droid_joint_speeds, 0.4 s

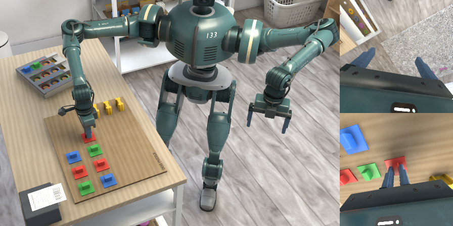R joints 99 61 -116 95 -87 72 83, 465 -353 883, 0 0 -100, -76 -65 0, 15. L joints -33 129 36 100 121 -81 30, 441 327 1086, 0 0 -100, 0 100 0, 110. Torso joints 392. Base. Camera 1539 248 2092, -72 -18 -67, -26 97 2

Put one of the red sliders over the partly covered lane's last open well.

[0.11, 0.01, -0.05, 0.03, 0.05, 0.04, 0.00, 0.92, 0.00, 0.00, 0.00, 0.00, 0.00, 0.00, 0.00, 0.00, 0.001, 0.000, 0.000, 0.000]
